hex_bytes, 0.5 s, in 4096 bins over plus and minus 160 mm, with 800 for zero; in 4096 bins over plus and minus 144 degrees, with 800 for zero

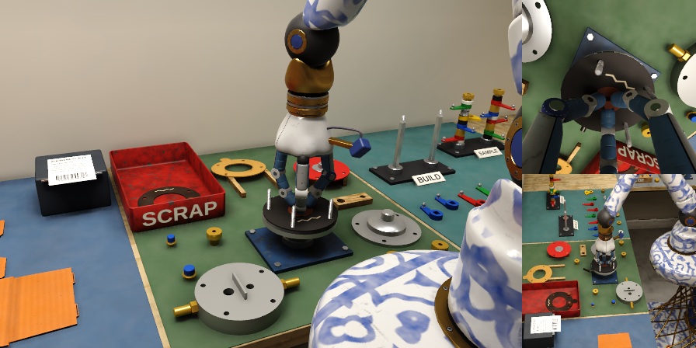R 73 348 651, 0 100 0, -92 0 -40, 9, tips 0 -13 145, 11 5 146, -11 5 145. Base. Camera 429, 1 42 91, 100 -3 0

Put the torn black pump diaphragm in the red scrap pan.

7848424507FE7FC800FFF8008008008008008008098027F3800800800
